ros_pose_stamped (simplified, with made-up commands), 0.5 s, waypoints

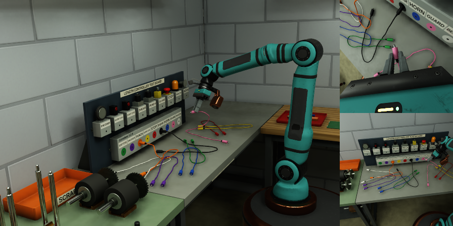R 558 139 155, 10 52 -85, 90 -41 -15, 13. Camera -695 1761 668, 64 -72 -25, -75 -65 -5
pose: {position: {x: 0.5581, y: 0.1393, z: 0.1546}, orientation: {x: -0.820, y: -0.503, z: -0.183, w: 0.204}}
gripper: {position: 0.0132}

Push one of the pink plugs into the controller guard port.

pose: {position: {x: 0.6331, y: 0.1491, z: 0.0751}, orientation: {x: -0.952, y: -0.123, z: -0.245, w: 0.136}}
gripper: {position: 0.0002}
